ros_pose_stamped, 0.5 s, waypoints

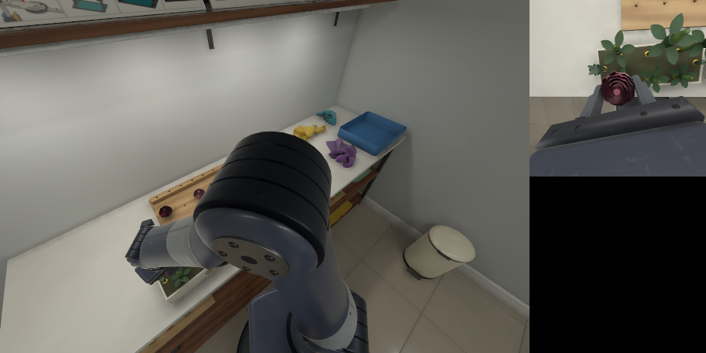R 254 398 186, 21 22 -95, 73 -68 0, 53. Base. Camera 20 145 774, 69 -8 -72, -11 -99 0
pose: {position: {x: 0.2545, y: 0.3984, z: 0.1865}, orientation: {x: -0.906, y: -0.394, z: -0.143, w: 0.060}}
gripper: {position: 0.0533}
base: {forward: 0.0000, left: 0.0000, turn_left: 0.000}

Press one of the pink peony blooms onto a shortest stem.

pose: {position: {x: 0.2544, y: 0.3990, z: 0.1442}, orientation: {x: -0.906, y: -0.394, z: -0.143, w: 0.058}}
gripper: {position: 0.0435}
base: {forward: 0.0001, left: -0.0001, turn_left: 0.000}
